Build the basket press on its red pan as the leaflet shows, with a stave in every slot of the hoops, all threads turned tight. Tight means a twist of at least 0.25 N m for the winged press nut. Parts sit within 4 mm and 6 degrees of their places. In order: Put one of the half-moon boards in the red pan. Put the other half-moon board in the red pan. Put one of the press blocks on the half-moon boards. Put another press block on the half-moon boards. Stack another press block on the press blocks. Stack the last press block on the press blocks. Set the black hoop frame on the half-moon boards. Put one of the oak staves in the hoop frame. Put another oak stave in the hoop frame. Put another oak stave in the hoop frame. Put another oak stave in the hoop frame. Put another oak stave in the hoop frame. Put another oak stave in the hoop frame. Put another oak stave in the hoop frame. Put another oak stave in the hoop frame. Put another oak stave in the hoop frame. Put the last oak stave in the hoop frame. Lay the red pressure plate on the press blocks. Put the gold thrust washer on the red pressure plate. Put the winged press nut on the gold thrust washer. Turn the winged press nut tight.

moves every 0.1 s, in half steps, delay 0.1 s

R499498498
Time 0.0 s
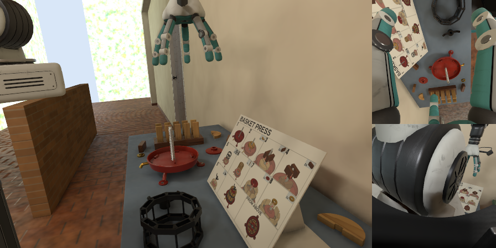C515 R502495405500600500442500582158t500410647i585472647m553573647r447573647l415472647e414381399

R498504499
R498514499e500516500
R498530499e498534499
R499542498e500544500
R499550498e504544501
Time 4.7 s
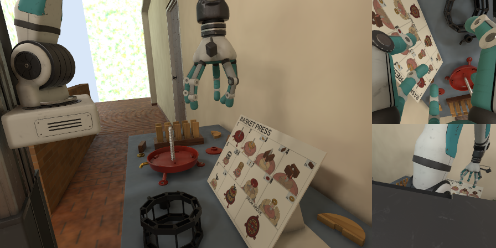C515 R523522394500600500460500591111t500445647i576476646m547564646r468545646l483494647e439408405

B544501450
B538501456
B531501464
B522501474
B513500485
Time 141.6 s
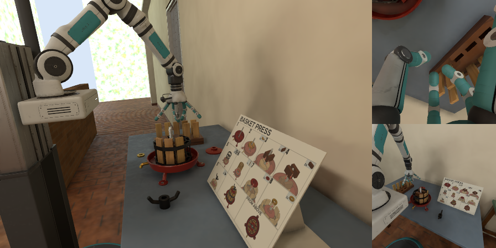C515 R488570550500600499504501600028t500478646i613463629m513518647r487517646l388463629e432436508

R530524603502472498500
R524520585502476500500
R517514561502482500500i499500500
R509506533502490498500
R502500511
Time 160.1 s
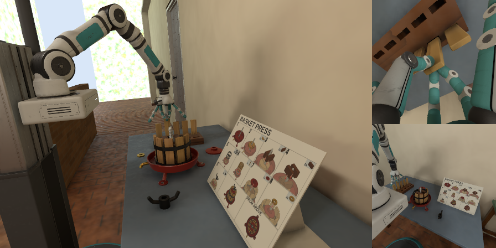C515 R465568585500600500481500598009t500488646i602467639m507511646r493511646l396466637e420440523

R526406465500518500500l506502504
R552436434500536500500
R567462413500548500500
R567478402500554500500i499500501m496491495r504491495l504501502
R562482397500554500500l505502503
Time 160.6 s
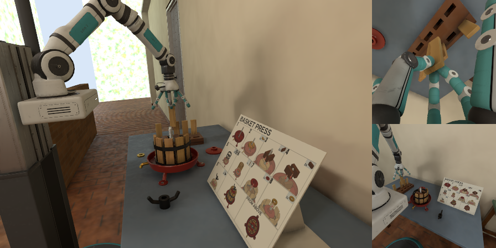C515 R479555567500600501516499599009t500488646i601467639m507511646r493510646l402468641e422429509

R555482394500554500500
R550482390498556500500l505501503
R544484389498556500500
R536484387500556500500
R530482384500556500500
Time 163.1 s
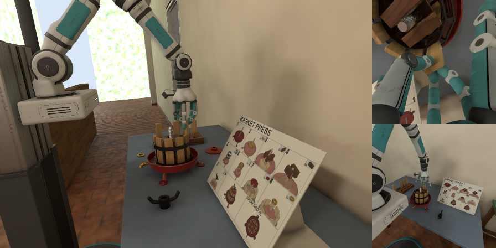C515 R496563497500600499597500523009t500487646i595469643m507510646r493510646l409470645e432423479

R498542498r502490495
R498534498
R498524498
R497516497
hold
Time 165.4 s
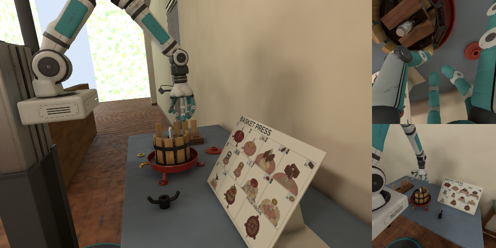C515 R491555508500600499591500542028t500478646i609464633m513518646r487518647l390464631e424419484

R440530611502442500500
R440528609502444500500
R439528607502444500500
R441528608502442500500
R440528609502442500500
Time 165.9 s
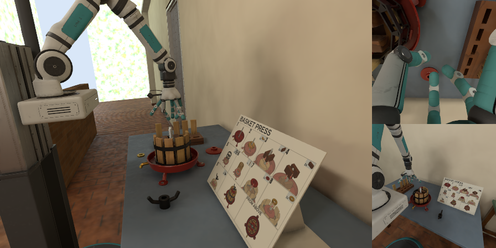C515 R474564539500600499555501583028t500478646i612464629m513518647r487518647l389464631e422424500

R440528611502442500500
R440528609502444500500
R441528608502444502500
R444528604502444502500
R452522585502454500500
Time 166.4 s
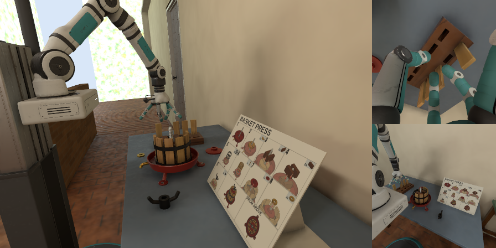C515 R458572570500600499503501600028t500478646i613464629m513518647r487518647l389464631e417434519

R463516561502468500500
R480506532502482500500
R494500509
hold
hold
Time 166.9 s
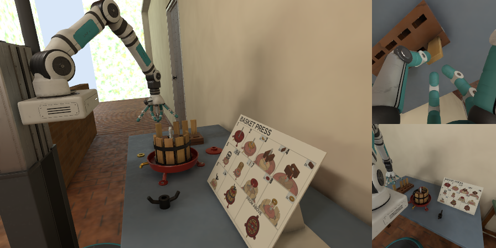C515 R452576582500600499482501598028t500478646i613464629m513518647r487518647l389464631e416438524

R498514498m499499500r500499500
R498528500502500500500t500504500m497497500r502496500
R498532500t500508500m495494500r504494500
R498526498t500510500m496494500r505494500
R498516498t500505500
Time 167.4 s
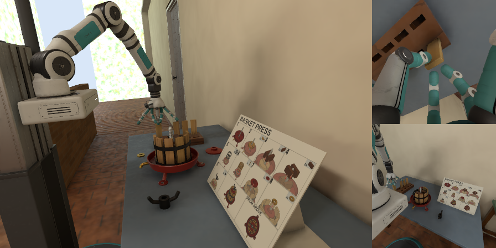C515 R452582582499600500482500598016t500484647i613464629m509513647r490513647l389464631e417442526

Rt500505500m497495500r503496500
Rt500504498i499500501m497496498r502496498l499500499
Rt500509494i496501504m495493495r504493495l502501502
R498492498t500512492i494502505m494491493r506491493l505502505
R498468498i494502505m495492494r505492494l507502506
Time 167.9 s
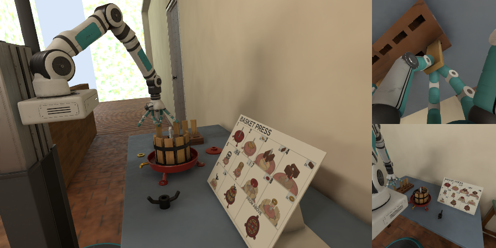C515 R452583582499600500482500598010t500487646i611464631m507511646r493511646l390464632e417442526

R498438498i494502505l507502506
R499408496i494502505l506502505
R501392488500498500500i494502504m496492495
R504406454500486500500i494502504r504492495l503501502
R509436414500472500500i494502504
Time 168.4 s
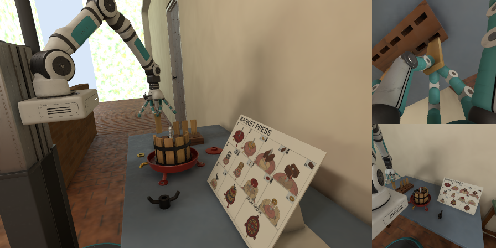C515 R452562581500600501480499598009t500487646i601467638m507511646r493511646l399467639e412428515

R513460390500464500500i493502504
R512474382498460500500
R513482380498458500500i494502503
R513484380498458500500i494502503
R513482380498460500500
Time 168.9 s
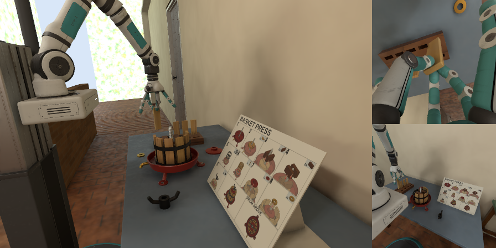C515 R456553547500600501443499582009t500487646i592470643m507510646r493510646l403468642e409415496

R513482380498460500500
R513482378498460500500
R513482378498460500500
R512482382500460500500
R513484390498462500500t500511493m497491495r503492495
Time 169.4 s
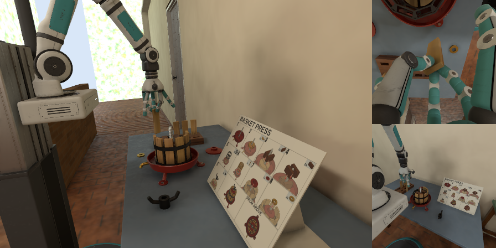C515 R460548514500600501416499554009t500487646i589471645m507510646r493510646l403468642e403409479

R510486410498470500500
R506490436498478500500
R504494466
hold
hold
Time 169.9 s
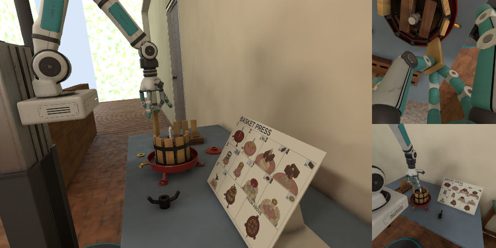C515 R462546499500600501408500539009t500487646i589471645m507510646r493510645l403468642e400407473

hold
Rr502492496
hold
hold
R499500496
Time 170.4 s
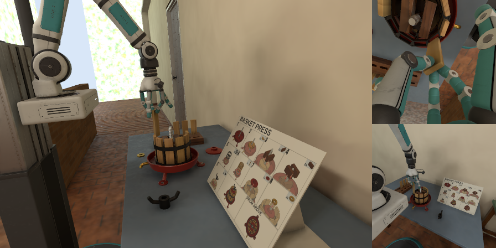C515 R462546500500600500408500540009t500487646i589471645m507510646r492510645l403468642e400407473

hold
hold
hold
R498508500500498500500
R498520500498498498500
R500532498
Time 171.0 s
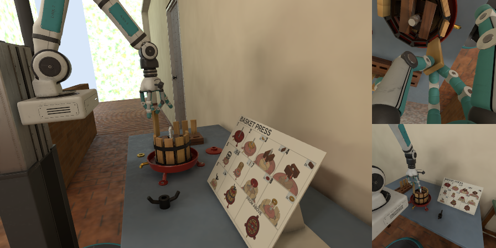C515 R462549500500600500408501539009t500487646i589471645m507510646r492510645l403468642e402408474

R500540498
R500546498
R498550498
R498550498
R498548498
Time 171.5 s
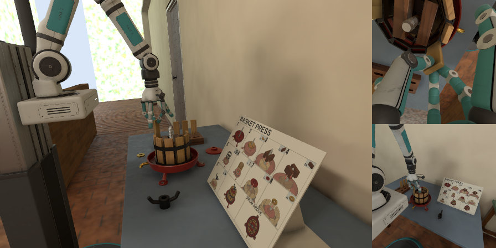C515 R462561500501600499408501539009t500487646i589471645m507510646r492510645l403468642e413412479

R498544498
R498538498t500512493m498491495r501491496
R498530498
R498520498
R498510498
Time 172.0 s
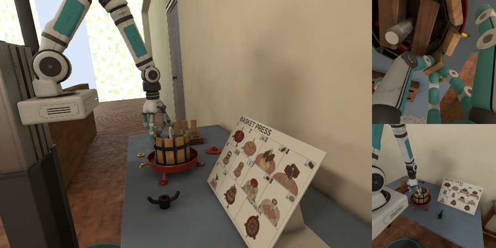C515 R462572500501600499408501539009t500487646i589471645m507510646r492510646l403468642e422417483

hold
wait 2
Rt500506497m499495498r501496498l499500499
R501500496t500501500m500499500r500499500l499500500
Rt500499500m500501500r500501500
R498500498m501500500r499500500l498499499
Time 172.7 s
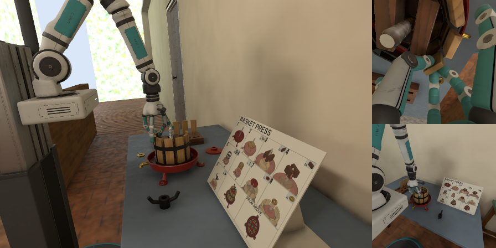C515 R462573499501600499408501539012t500486646i589471645m507512646r492512646l403469642e422418483

Rt500499499m501500499r499500499
Rt500499499i502500499m502501499r498501499l499499499
Rt500495500i503499499m504504500r496504500l499500499
Rt500493500i512496493m506506500r495506500l491497494
Rt500494501i513496492m504505501r496505501l491497494
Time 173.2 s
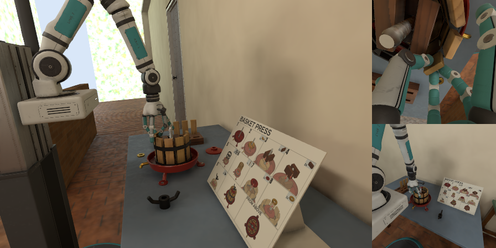C515 R462573500501600499408501539021t500482646i593470643m511515646r489515646l404469642e422418483

R498480498i513496492r498503501l485495489
R498454498i512496491l490497492
R501438515500504500500i510497492l495499496
R507436543500514500500l496499496
R514458573500524502500l496499496
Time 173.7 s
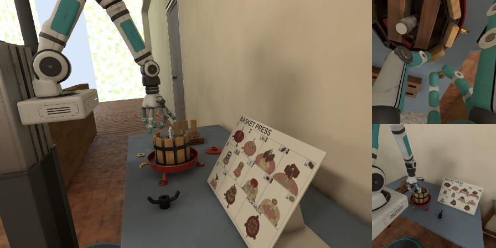C515 R463560506501600499411501546028t500478646i609465633m513518646r487518647l391465632e413413481

R519494597502532502500
R520518609502536500500i504498496
R519522613502536500500
R518522611502536500500
R518522609502536500500i503499497
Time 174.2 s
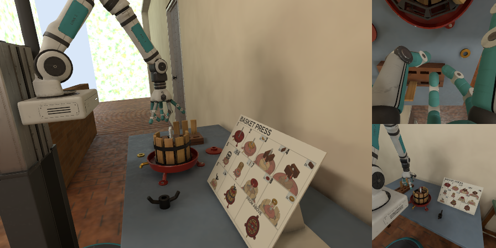C515 R468564534500600499429501570028t500478646i611464631m513518646r487518647l387464629e419420496

R518522611502536498500
R520522611502536498500
R520522611502536500500
R520522611502536500500
R518522609502534498500
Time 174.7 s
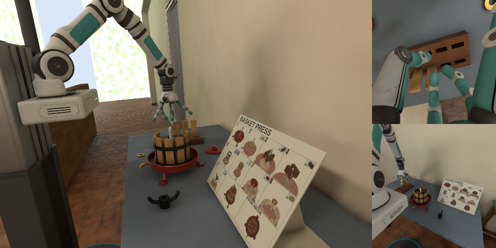C515 R474571566500600499458501591028t500478646i611464631m513518646r487518647l387464629e425435514

R517520604502534498500
R515516587502530498500
R510512564502522498500
R506506536502512498500
R501500513
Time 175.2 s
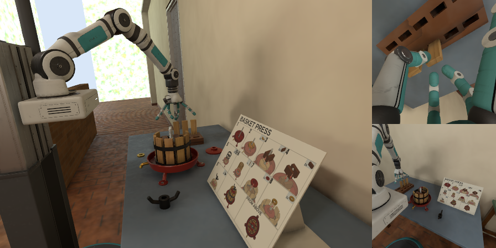C515 R478576588500600500480501598028t500478646i611464631m513518646r487518647l387464629e427449525

hold
R498496498502500500500
R498498498
hold
R498508498t500503500m498497500r502497500
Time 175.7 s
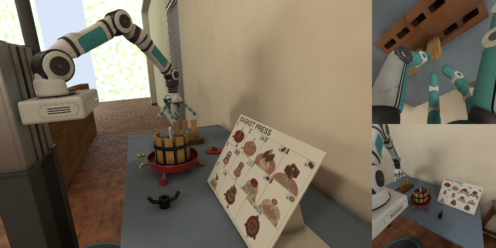C515 R478576588500600500480500598028t500478646i611464631m513518646r487518647l387464629e427449525

R500522498t500507500m496494500r504494500
R501530496t500510500m494492500r506492500
R500530498500502500500t500502499i502500498m499498499r502498499
R498520498t500506497i500501500m496495497r504495497l503501503
Rt500501500i502499498m500499500r500499500l500499500
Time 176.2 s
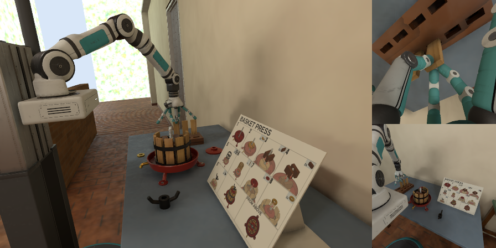C515 R478583588500600500481500598012t500486645i610465632m508512645r492512646l388464630e429454526

Rt500506498i502499498m497496498r503496498l501500501
R498498498t500509496i499500500m495493496r505493496l505502504
Rt500513493i495502504m493490494r507490494l506502505
R498480498t500512493i493502506l506502505
R498452498i495502504l506502505
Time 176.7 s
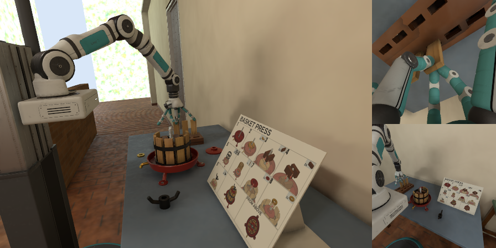C515 R478582587500600500481500598009t500488646i603467637m507511646r493511646l393465634e429453526

R498418498i497501502m495491494l506502505
R498394498l506502504
R502398472500508500500i498501501l506502504
R509422432500520500500i496501502m495491495r505491494l506502504
R514450401500530502500i495501503l507502504
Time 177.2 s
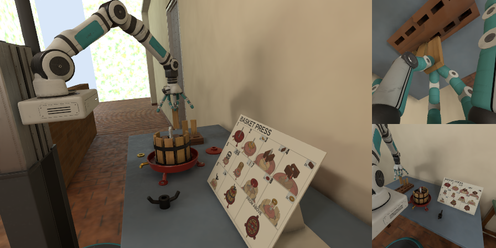C515 R479558581501600501488499599009t500488646i599468640m507511646r493511646l402468640e424437517

R516470385500536502500i495501503
R517480381500538500500i495502503
R516480383498538500500i497501502l504501502
R514480382498538502500
R515482380498538500500i499500500l504501502
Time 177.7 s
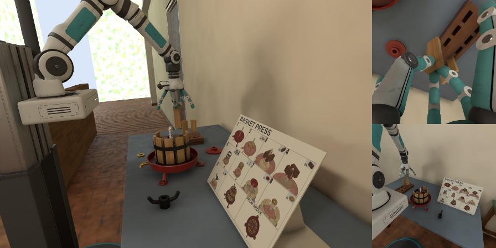C515 R484552549500600501524499597009t500488646i593470644m507511646r493510646l408470644e423424499

R517482381498536500500
R517480381500536500500
R516482383500538500500i498501501m496491494
R515482387498536502500
R513484405498530502500
